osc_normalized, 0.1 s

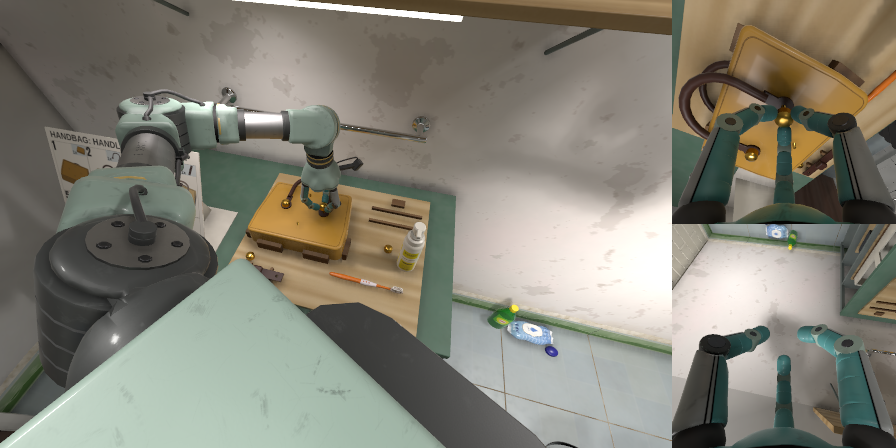R 478 -299 425, 60 13 -79, -4 99 13, 38, tips 0 -27 147, 23 13 146, -23 13 146. L 429 415 110, 0 0 -100, -3 -100 0, 18, tips 0 18 146, 15 -8 147, -14 -8 146. Base. Head 42 53. Camera 80 50 695, 44 40 -80, 67 -74 0

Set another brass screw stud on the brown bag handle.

[0.000, 0.000, 0.000, 0.000, 0.000, 0.000, 0.47, 0.000, 0.000, 0.000, 0.000, 0.000, 0.000, 0.000, 0.000, 0.000, 0.001, 0.001, -0.015, 0.000, 0.000, 0.000, 0.96, 0.000, 0.000, 0.000, 0.000, 0.000, 0.000, 0.000, 0.000, 0.000, 0.000, 0.000, 0.000, 0.000, 0.000]
